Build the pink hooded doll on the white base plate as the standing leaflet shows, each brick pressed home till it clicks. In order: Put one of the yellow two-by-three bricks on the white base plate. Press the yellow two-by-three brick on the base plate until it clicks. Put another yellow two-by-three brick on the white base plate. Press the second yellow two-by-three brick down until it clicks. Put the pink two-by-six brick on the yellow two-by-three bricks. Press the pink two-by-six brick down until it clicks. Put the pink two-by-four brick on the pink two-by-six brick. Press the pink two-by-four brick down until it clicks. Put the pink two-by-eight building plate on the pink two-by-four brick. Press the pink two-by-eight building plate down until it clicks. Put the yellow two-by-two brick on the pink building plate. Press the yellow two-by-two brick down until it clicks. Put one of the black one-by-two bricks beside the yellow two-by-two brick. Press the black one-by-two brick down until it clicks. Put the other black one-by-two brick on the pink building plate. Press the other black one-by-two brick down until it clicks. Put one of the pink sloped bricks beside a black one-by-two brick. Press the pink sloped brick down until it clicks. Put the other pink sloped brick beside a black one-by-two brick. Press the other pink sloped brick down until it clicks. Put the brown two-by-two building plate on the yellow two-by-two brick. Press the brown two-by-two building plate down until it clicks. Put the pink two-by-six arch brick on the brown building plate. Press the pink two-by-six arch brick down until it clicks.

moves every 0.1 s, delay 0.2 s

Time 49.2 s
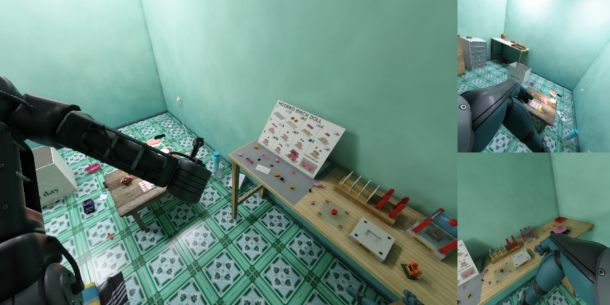C541 R580621273502565576600505493096t515488623i521606624m504606625r487607622e568637162 L466603354522565573597492478096t515512623i521394624m504394625r487393622e400538320 E551541

hold
Lm500502500
Li498500500m500519499r500511501
Li496500500m500544485r500542494
Li495500500m502556462r502564467
Lm502542456r503552448
Li498500500m502519468r503525455
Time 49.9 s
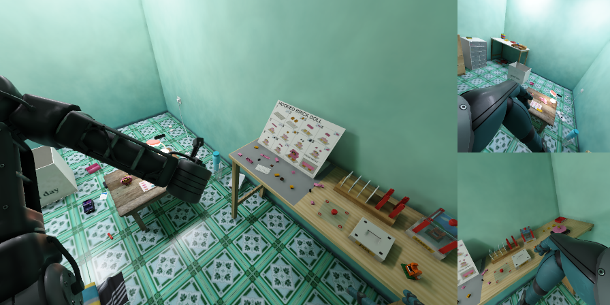C541 R580621273502565576600505493096t515488623i521606624m504606625r487607622e568637162 L466603354522565573597492478081t515512623i517394624m504438610r488436614e400538320 E551541

Lr501504475
Lm500501494
Lm500500495r500499496
B503500500
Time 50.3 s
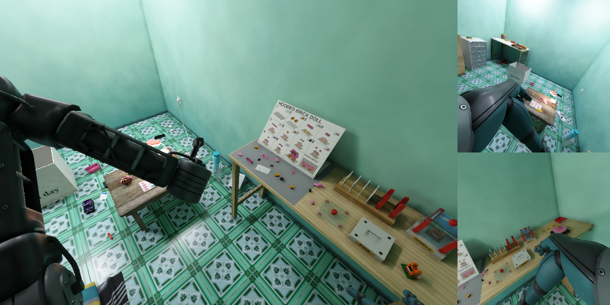C541 R580621273502565576600505493096t515488623i521606624m504606625r487607622e568637162 L466603354522565573597492478072t515512623i516395624m506457578r490460568e400538320 E551541

B509500500
B518500500
B528500500
B538500501
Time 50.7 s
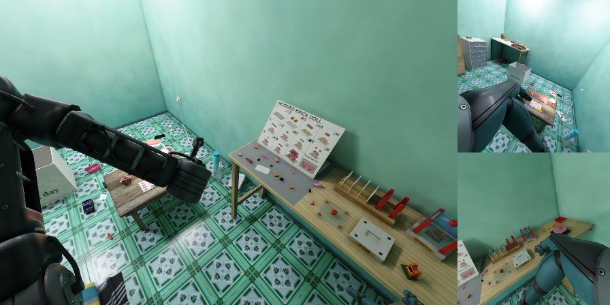C541 R579621276503565576600505492096t515488623i521606624m504606625r487607622e566638165 L466604358522565573597492477072t515512623i516395624m506457574r490460566e400538325 E551541

B546500501
B552500501
B557500500
B562500500
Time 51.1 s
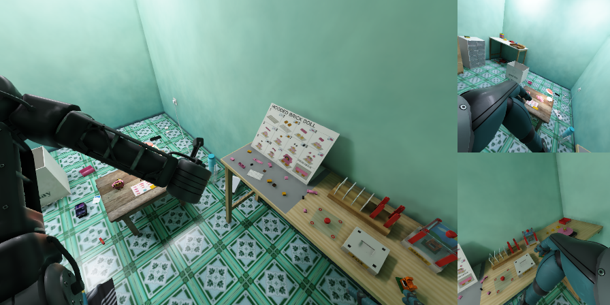C542 R585625271502565576600505494096t515488623i521606624m504606625r487607622e574642160 L471608352521565573597492478072t515512623i516395624m506457574r490460566e405542317 E551541

B566500501
B568500501
B569500501
B569500501
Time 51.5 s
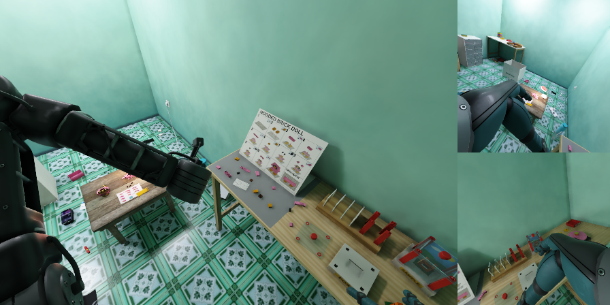C541 R581620280502565576600505494096t515488623i521606624m504606625r487607622e570637169 L467603360521565573597492478072t515512623i516395624m506457574r490460566e401537326 E551541

B567499501
B564499501
B560500501
B554500500
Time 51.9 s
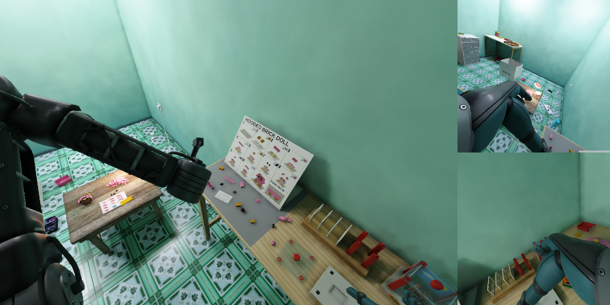C542 R584621276501565576600505494096t515488623i521606624m504606625r487607622e574637165 L470604356521565573597492479072t515512623i516395624m506457574r490460566e404538321 E551541

B547500500
B540500500
B532499501
B524499501
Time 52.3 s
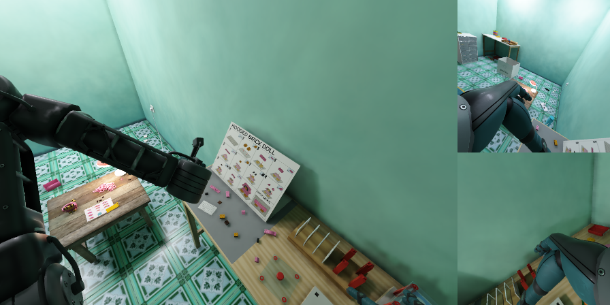C541 R581626277502565576600505494096t515488623i521606624m504606625r487607622e569643166 L467609357521565573597492478072t515512623i516395624m506457574r490460566e401544323 E551541

B514500500
B505501500
hold
hold
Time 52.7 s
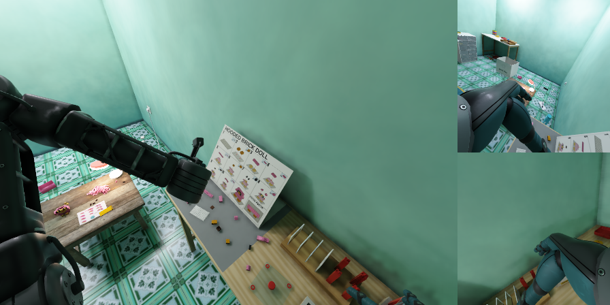C542 R580620274502565576600505493096t515488623i521606624m504606625r487607622e568637163 L467603355522565573597492478072t515512623i516395624m506457574r490460566e400537321 E551541

hold
hold
hold
hold
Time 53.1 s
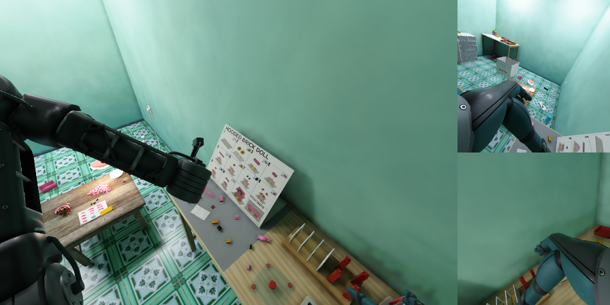C542 R580620274502565576600505493096t515488623i521606624m504606625r487607622e569637163 L467603355522565573597492478072t515512623i516395624m506457574r490460566e401537321 E551541

hold
L500501501499497498500t500494502i499506502e503494498
L500501503497494495500t500488501i500511501e505488496
L500502505496490491500t500489501i500512501e507484494
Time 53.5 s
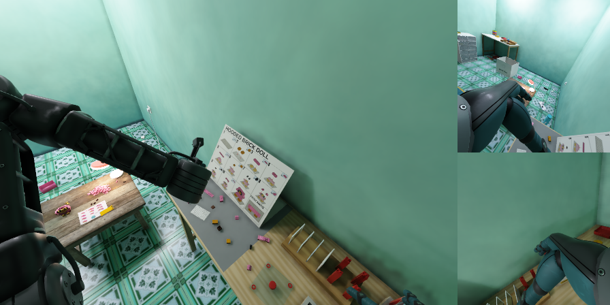C542 R580620274502565576600505493096t515488623i521606624m504606625r487607622e569637163 L467603355521565573597491480071t515511623i515396624m506457574r490460566e401536320 E551541

L500503507495486488500t500489499i500511497e507483493
L501505508493482485500t500491495i500511489e504491495
L501505509492480483500t500489489i501513483e496505500
L500504510491480483500t501488484i501511486
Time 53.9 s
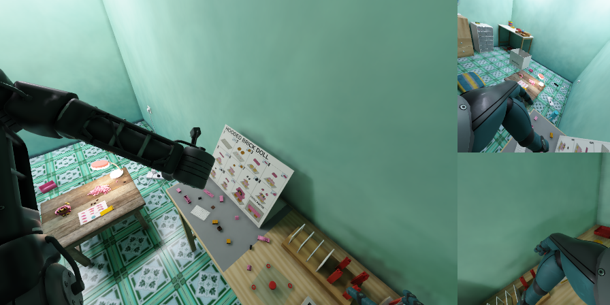C542 R580621274502565576600505493096t515488623i521606624m504606625r487607622e569637162 L467605358518568571596473501047t515496623i515413622m506457574r490460566e404531318 E551541

L500504510491480483500t501490486i501510492
L500505510491480483500t501491492i500503498
L500506510492480483500t499497497i500504499
L500506510492479483500t500499499i500501500
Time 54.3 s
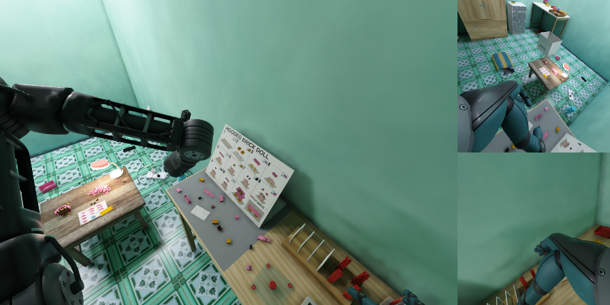C542 R580620274502565576600505493096t515488623i521606624m504606625r487607622e569637163 L467607362515573567581452534026t517482607i516426608m506457574r490460566e399538320 E551541

L500505510492479483500t500496499i501505499m500500499r500500499
L500505510492479483500t500497500i500501500m501500500r500501500
L501506510492479483500t500496499i501505498m500500499r500500499
L501507510493479484500t501499500i500499500m500500501r500500501
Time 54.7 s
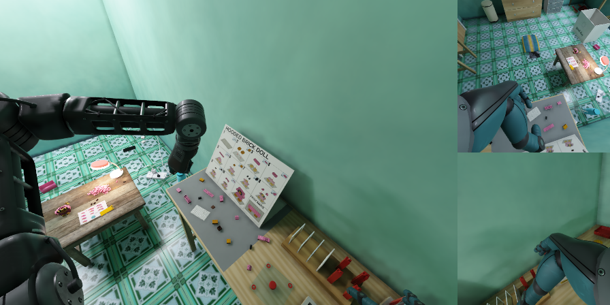C542 R580620274502565576600505493096t515488623i521606624m504606625r487607622e569637163 L466609366514577562552441562021t516479606i517429607m506457574r490460566e394548321 E551541

L500508509494478484500t500497499i500503499m500500499r500500499
L500509509494478485500t500501500i499497501m500500501r500500501e491504495
L500509510494477486500t500501501
L500509510495476486500t500502501
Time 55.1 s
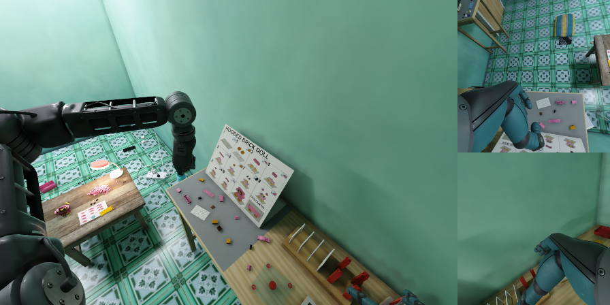C542 R580620274502565576600505493096t515488623i521606624m504606625r487607622e569637163 L467613370513580558513440579018t517476605i517431607m506457574r490460566e390554321 E551541

L500510510495476486500
L500511510495476487500
L501512510496475488500
L501512510496475489500
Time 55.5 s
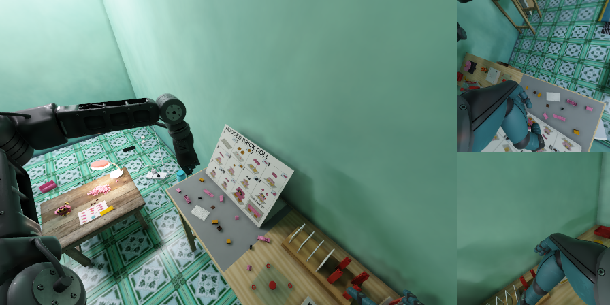C542 R580620274502565576600505493096t515488623i521606624m504606625r487607622e569637162 L467618375509583556472449581021t517478606i517428607m506457574r490460567e387554319 E551541

L500513510496475489500
L500513510496475489500
L500512510496475489500
L501512510496475489500
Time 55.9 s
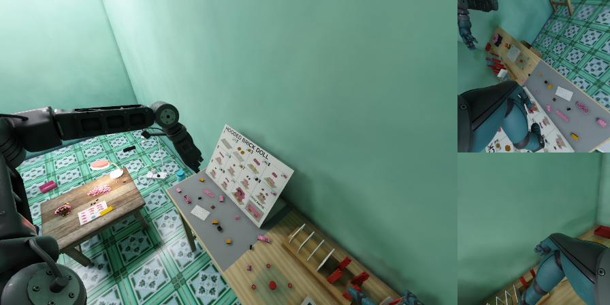C542 R580620274502565576600505493096t515488623i521606624m504606625r487607622e569637163 L467623379502585552435461566021t517478607i517428607m506457574r490460567e386553317 E551541

L501513510496475489500
L500513510495475489500e500495498
L500513510495474489500
L500513510496474490500
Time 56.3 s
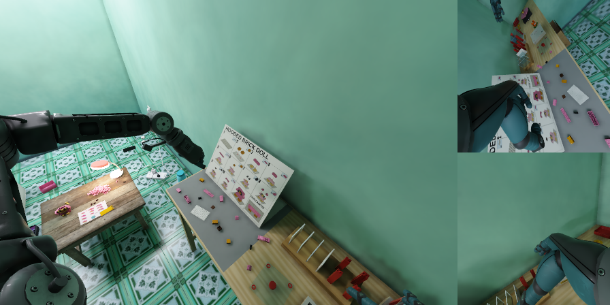C542 R580620274502565576600505493096t515488623i521606624m504606625r487607622e569637163 L467629383498589546410478538021t517478607i517428607m506457574r490460567e385552316 E551541

L500513510496475490500
L499512510496475489500
L499512510496475489500
L500512510496475489500
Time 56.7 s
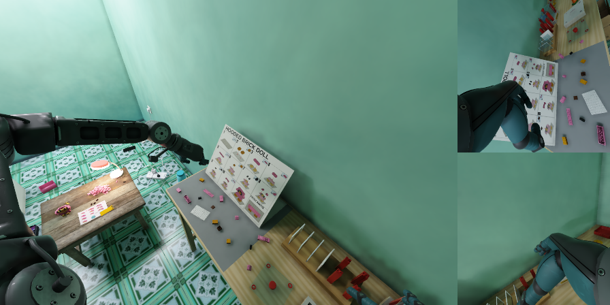C542 R580620274502565576600505493096t515488623i521606624m504606625r487607622e569637163 L467635387496592538400495501021t517478607i517428607m506457574r490460567e386550316 E551541

L499513510496474489500e522477507
L499512510496474489500
L500512510496475490500
L500512511497475490500
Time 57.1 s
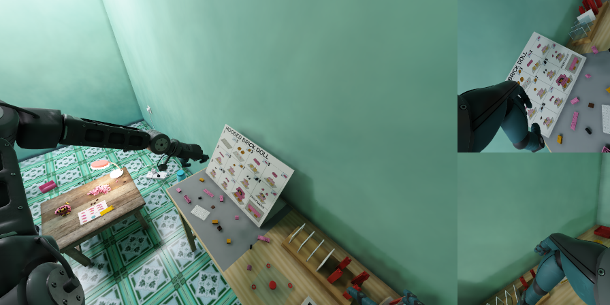C542 R580620274502565576600505493096t515488623i521606624m504606625r487607622e569637163 L466640391498595530408510463021t517478607i517428607m506457574r490460567e395541319 E551541

L500514510497474490500
L499515510496474491500
L499516510496474492500
L499516510497474493500
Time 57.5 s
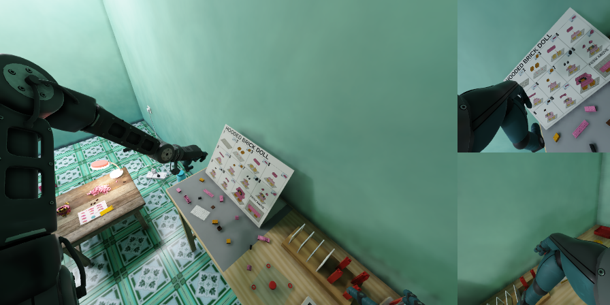C542 R580620274502565576600505493096t515488623i521606624m504606625r487607622e569637163 L467646395502597524430519431021t517478607i517428607m506457574r490460567e417532325 E551541

L499515510497474495500e558500508
L499513509498477496500e572502504
L500509506499487497500e553503501
hold
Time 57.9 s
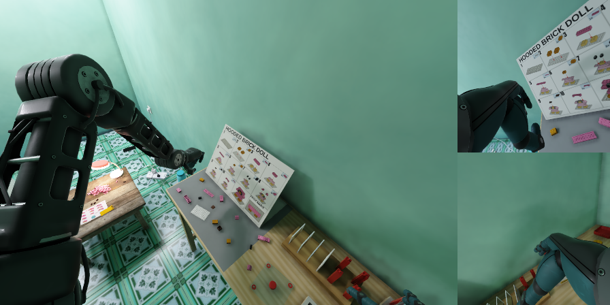C542 R580620274502565576600505493096t515488623i521606624m504606625r487607622e569637163 L466653400502598520463520409021t517478607i517428607m506457574r490460567e442532328 E551541

L498500500500499500500
hold
hold
hold
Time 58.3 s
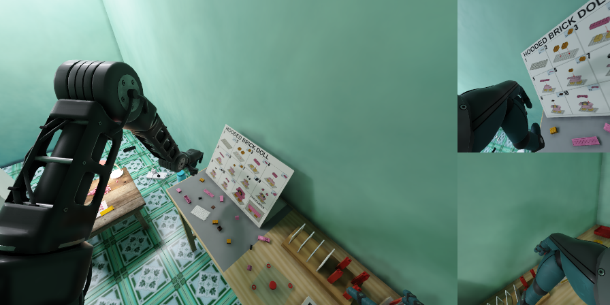C542 R580620274502565576600505493096t515488623i521606624m504606625r487607622e569637162 L466654400503598520466520408021t517478607i517428607m506457574r490460567e448533328 E551541

hold
L500500500499500500500
L502500500498500499500
L503500500497501497500
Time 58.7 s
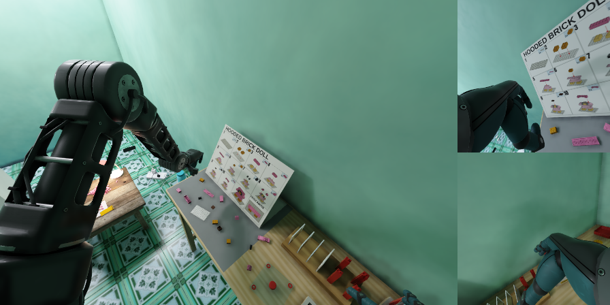C542 R580620274502565576600505493096t515488623i521606624m504606625r487607622e569637162 L466654400502598519466519408021t517478607i517428607m506457574r490460567e447533328 E551541

L503500500496502496500
L504499499496502496500e483501501
L506498499495502495500e483501501
L507498499493502495500e476502501
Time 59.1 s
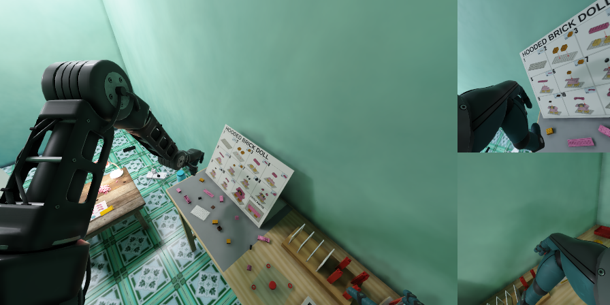C542 R580620274502565576600505493096t515488623i521606624m504606625r487607622e569637162 L468654399508599514465516408021t517478607i517428607m506457574r490460567e441533328 E551541

L505497500493502495500e470505502
L504497500493503494500e467508501
L504497500493503494500
L502497501493502495500
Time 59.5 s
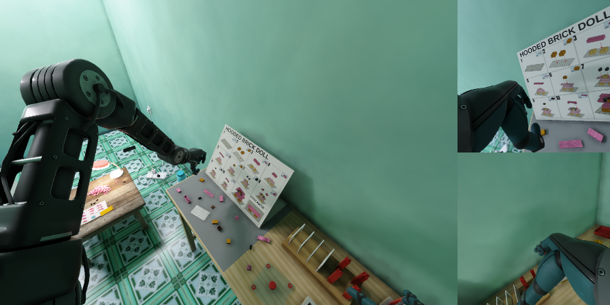C542 R580620274502565576600505493096t515488623i521606624m504606625r487607622e569637162 L471653399516599504463509408021t517478607i517428607m506457574r490460567e429535329 E551541

L500496503494502496500
L498496504494502497500
L496497507495500498500e464525498
L494498509496499499500e465529497
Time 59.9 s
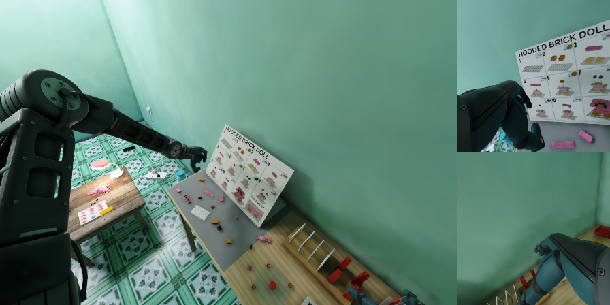C542 R580620274502565576600505493096t515488623i521606624m504606625r487607622e569637163 L471651400522597493461503408021t517478607i517428607m506457574r490460567e413542329 E551541

L491500512497497500500e466536497
L489502514498495501500e470539496
L487504517499493502500e476543497
L486506519499491503500e481544496
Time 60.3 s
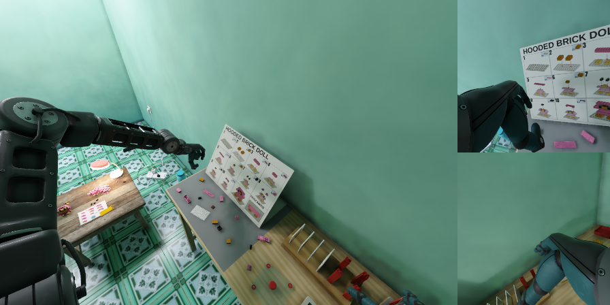C542 R580620274502565576600505493096t515488623i521606624m504606625r487607622e569637163 L468650405522597490465498406021t517478607i517428607m506457574r490460567e399557327 E551541

L484508520500489503500e487547497
L484509521501486504500
L486511520501484504500
L486513520500482504500
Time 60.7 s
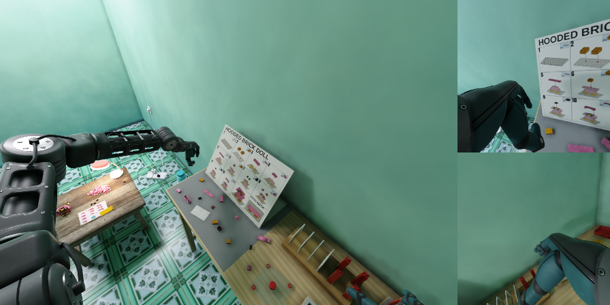C542 R580621274502565576600505493096t515488623i521606624m504606625r487607622e568637162 L461654413520598492481496402021t517478607i517428607m506457574r490460567e392577326 E551541

L488513518500481504500e511550497
L491514515501479504500e517548498
L493515511500478504500e522543498
L497513508500478504500e526539498
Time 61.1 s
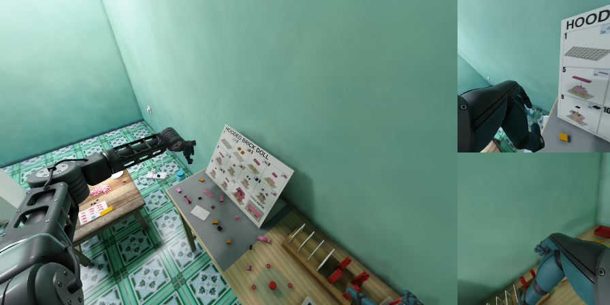C542 R580620274502565576600505493096t515488623i521606624m504606625r487607622e569637163 L455659421516599497511495401021t517478607i517428607m506457574r490460567e397598325 E551541

L500513505500478504500e530536499
L502513501499479504500e532532499
L505511497499480504500e534528498
L509509495499480504500e535523498
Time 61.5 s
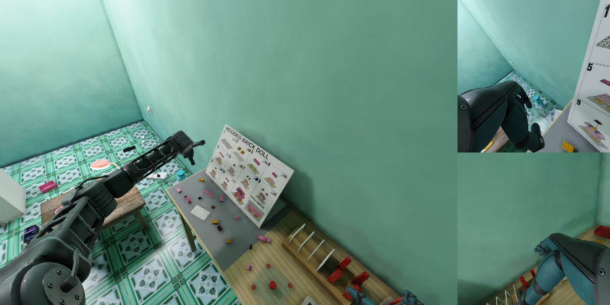C542 R580620274502565576600505493096t515488623i521606624m504606625r487607622e569637163 L454665424512599500543495410021t517478607i517428607m506457574r490460567e409613324 E551541

L512508493499481504500e535518499
L513506491499483504500e534515498
L513503490499485504500e532512497
L513502489499486503500e529510497
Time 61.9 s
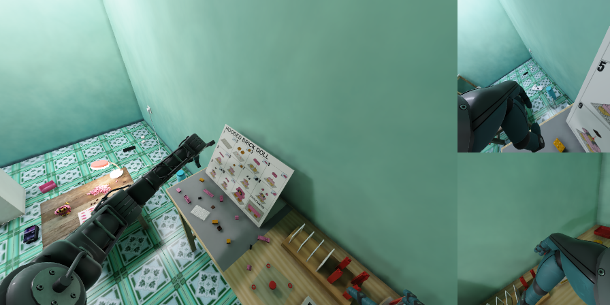C542 R580620274502565576600505493096t515488623i521606624m504606625r487607622e569637163 L459669421506600501567496426021t517478607i517428607m506457574r490460567e424622323 E551541

L514501490499488503500e526507498
L513500490499490503500e523505498
L511499491500491502500e520504498
L509500493500493502500e516502498
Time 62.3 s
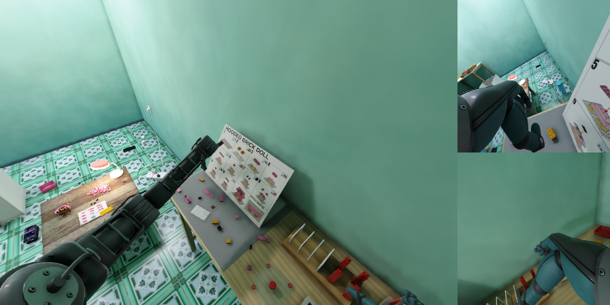C542 R580620274502565576600505493096t515488623i521606624m504606625r487607622e569637163 L464669416502600500579498439021t517478607i517428607m506457574r490460567e436625322 E551541

L507500495500496502500e511501499
L504499497500498501500e507501499
Le503500500
hold
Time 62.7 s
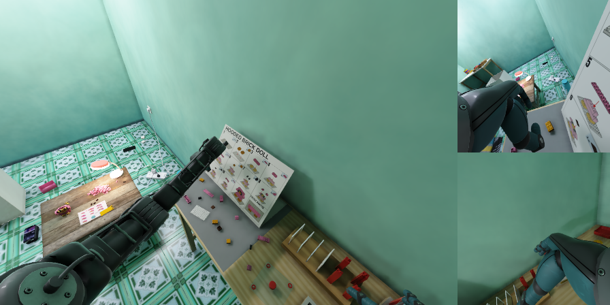C542 R580620274502565576600505493096t515488623i521606624m504606625r487607622e569637163 L467669414500600500584500446021t517478607i517428607m506457574r490460567e441626321 E551541

hold
L500506500
L500513500
L500522499499499500500
L500528499
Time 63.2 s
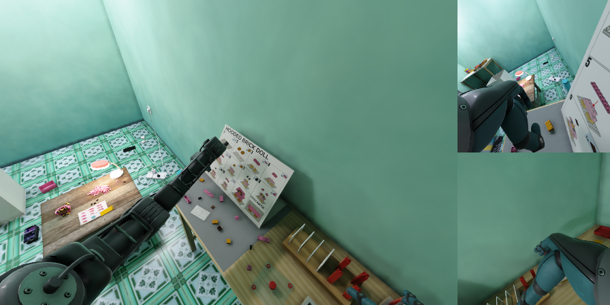C542 R580620274502565576600505493096t515488623i521606624m504606625r487607622e569637162 L467671414500600500584500446021t517478607i517428607m506457574r490460567e441627321 E551541

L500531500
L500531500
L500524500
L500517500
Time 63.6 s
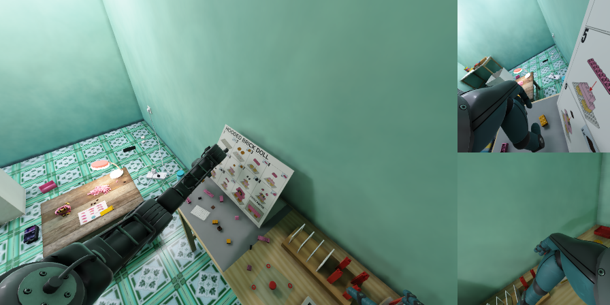C542 R580620274502565576600505493096t515488623i521606624m504606625r487607622e568637162 L467683414500600499584499446021t517478607i517428607m506457574r490460567e445627320 E551541

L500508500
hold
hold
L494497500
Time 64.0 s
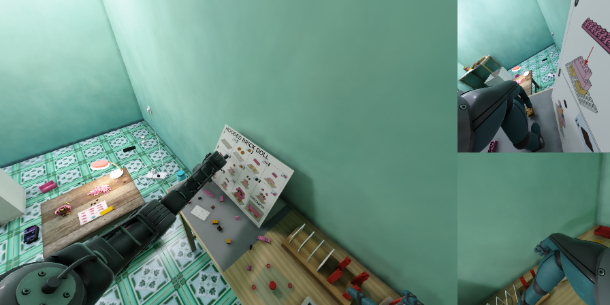C542 R580620274502565576600505493096t515488623i521606624m504606625r487607622e569637162 L467689413500600499584500446021t517478607i517428607m506457574r490460567e446628320 E551541

L488493501
L480490501500501501500
L476489501
L475495501
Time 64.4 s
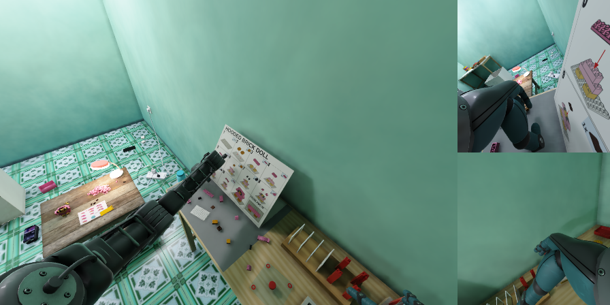C542 R580620274502565576600505493096t515488623i521606624m504606625r487607622e568637162 L464687414500600500584500446021t517478607i517428607m506457574r490460567e441629319 E551541

L478503501
L487510501
L496513500
L501509500500501500500
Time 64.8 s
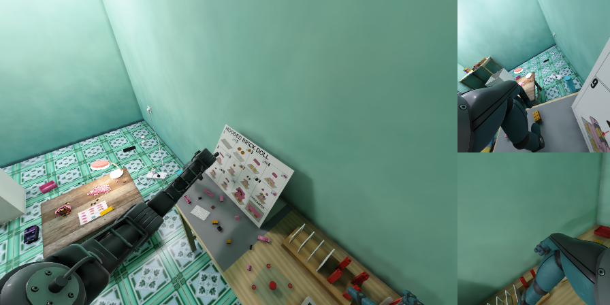C542 R580620274502565576600505493096t515488623i521606624m504606625r487607622e569637162 L454686414499600500584500446021t517478607i517428607m506457574r490460567e435630318 E551541

hold
L499500500
hold
hold
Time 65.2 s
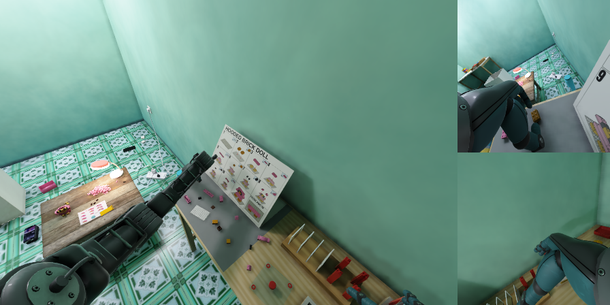C542 R580620274502565576600505493096t515488623i521606624m504606625r487607622e568637162 L454689414499600500583500445021t517478607i517428607m506457574r490460567e436630318 E551541

L498502501
L495504501500500499500
L494507501
L494509501
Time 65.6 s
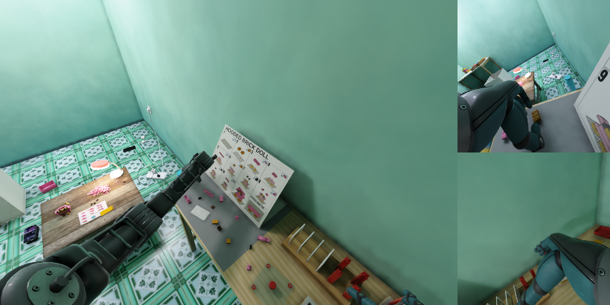C542 R580620274502565576600505493096t515488623i521606624m504606625r487607622e568637162 L453690414500600500583500445021t517478607i517428607m506457574r490460567e435630318 E551541

L497510500
L499509500
L500508500
L500506500
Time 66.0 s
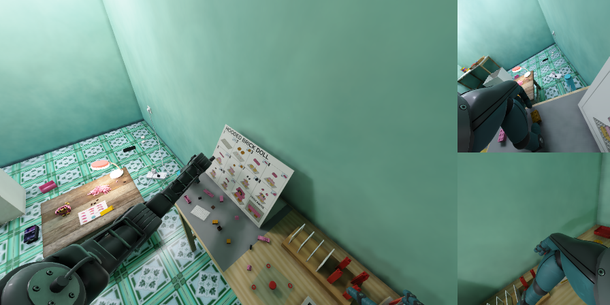C542 R580620274502565576600505493096t515488623i521606624m504606625r487607622e569637162 L451693415500600500583499445021t517478607i517428607m506457574r490460567e436630318 E551541

hold
hold
L500499500i500500501
L500498500t501495500i501504501
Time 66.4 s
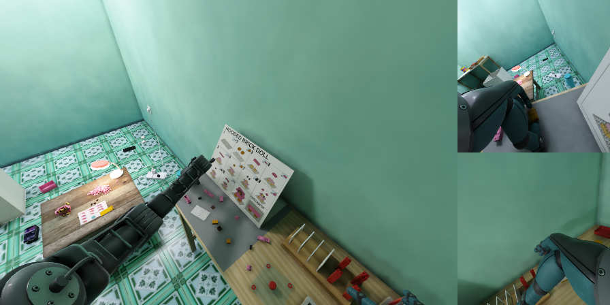C542 R580620274502565576600505493096t515488623i521606624m504606625r487607622e568637162 L451695415500600500583500445021t517478606i517428607m506457574r490460567e436630318 E551541

hold
Li500505500
Lt500498500i500505500
Lt500499500i500505500
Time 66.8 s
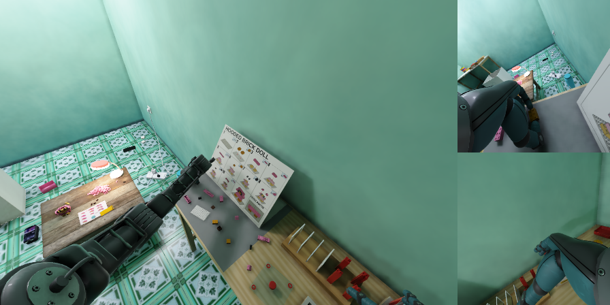C542 R580620274502565576600505493096t515488623i521606624m504606625r487607622e568637162 L451695415500600500583500445015t517474607i518432608m506457574r490460567e436630318 E551541

Lt500499500i501505500
Lt500497500i501505500
Lt500500499i500502499r500500499
Lt500497498i500503498m500500498r500500498
Lt501494497i501506496m500500497r500500497
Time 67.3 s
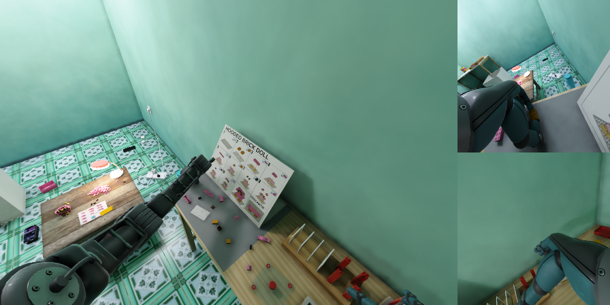C542 R580620274502565576600505493096t515488623i521606624m504606625r487607622e568637162 L451695415500600500583500445011t517472607i518437609m506457574r490460567e436630318 E551541

Lm500500497r500500497
Lt500493498i501508497m500500497r500500497
Lm500500497r500500497
Lm500500497r500500497
